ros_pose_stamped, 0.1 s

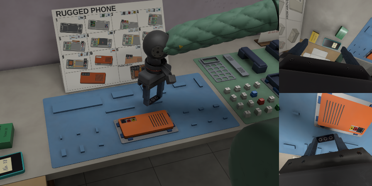R 715 -180 817, -1 -1 -100, -29 96 0, 55. L 784 424 997, 0 0 -100, 0 -100 0, 110. Camera 34 266 1506, 67 -38 -64, -47 -88 4
right_pose: {position: {x: 0.7153, y: -0.1795, z: 0.8174}, orientation: {x: 0.145, y: -0.989, z: 0.002, w: 0.006}}
right_gripper: {position: 0.0553}
left_pose: {position: {x: 0.7836, y: 0.4240, z: 0.9971}, orientation: {x: -1.000, y: 0.000, z: 0.001, w: 0.000}}
left_gripper: {position: 0.1100}

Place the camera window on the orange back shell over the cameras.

right_pose: {position: {x: 0.6993, y: -0.1195, z: 0.8131}, orientation: {x: 0.019, y: -1.000, z: 0.002, w: 0.007}}
right_gripper: {position: 0.0525}
